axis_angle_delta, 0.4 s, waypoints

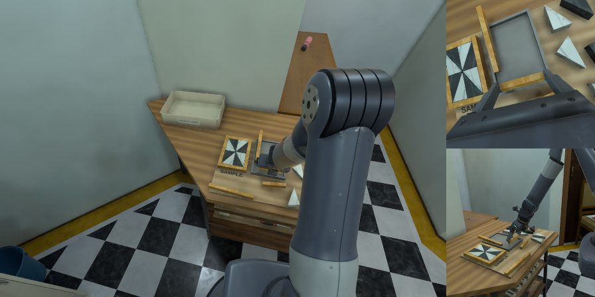R 534 53 72, 49 -3 -87, -8 -100 -2, 96. Base. Camera 18 167 750, 65 11 -76, 16 -99 0

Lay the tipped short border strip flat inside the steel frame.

position: -0.1 0.1 0.0; rotation: 0.00 -1.00 0.02 3.1; gripper: 8.5
base: 0.0 0.0 0.0
